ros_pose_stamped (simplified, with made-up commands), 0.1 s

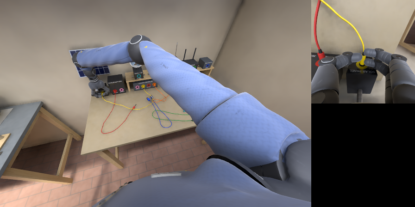R 898 269 894, 11 4 -99, -6 100 4, 3, tips 0 -14 160, 15 11 160, -15 13 162. Base. Head -15 49. Camera 133 -21 1556, 63 -17 -76, -26 -97 0
pose: {position: {x: 0.8984, y: 0.2689, z: 0.8945}, orientation: {x: -0.027, y: 0.998, z: 0.021, w: 0.054}}
gripper: {position: 0.0031}
thumb: {thumb_x: 0.0000, thumb_y: -0.0137, thumb_z: 0.1596}
index: {index_x: 0.0152, index_y: 0.0105, index_z: 0.1597}
middle: {middle_x: -0.0152, middle_y: 0.0132, middle_z: 0.1618}
base: {forward: 0.0000, left: 0.0000, turn_left: 0.000}
head: {pan: -0.260, tilt: 0.856}

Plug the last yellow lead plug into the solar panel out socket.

pose: {position: {x: 0.9079, y: 0.2685, z: 0.8945}, orientation: {x: -0.027, y: 0.998, z: 0.021, w: 0.055}}
gripper: {position: 0.0000}
thumb: {thumb_x: 0.0000, thumb_y: 0.0123, thumb_z: 0.1396}
index: {index_x: 0.0152, index_y: -0.0085, index_z: 0.1472}
middle: {middle_x: -0.0152, middle_y: -0.0108, middle_z: 0.1463}
base: {forward: 0.0001, left: 0.0000, turn_left: 0.000}
